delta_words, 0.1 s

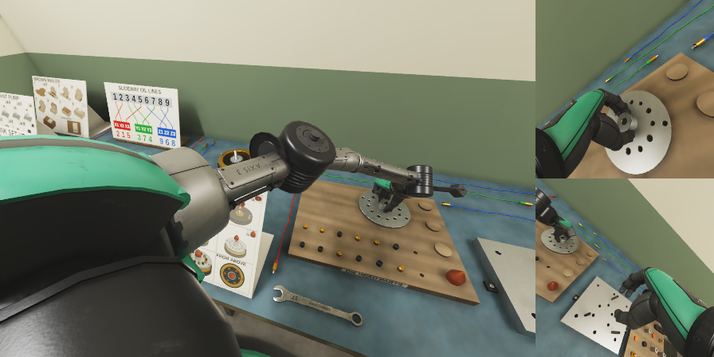R 625 251 138, 1 100 1, 24 -1 97, 31, tips 15 23 124, 24 70 125, 6 70 125, -10 40 66, -21 39 60. L 386 511 441, -1 100 0, -23 0 -97, 27, tips 15 -26 124, 24 -68 125, 6 -68 125, -10 -42 57, -22 -42 52. Base. Head 43 40. Camera 558, -1 66 75, 100 2 0

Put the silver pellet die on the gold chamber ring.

R right 0 open 1t500500499r500500500l500500500 L up 1 tipaway 0 close 15t504469489i498517495m499514494r500500500l500500499 B500500500
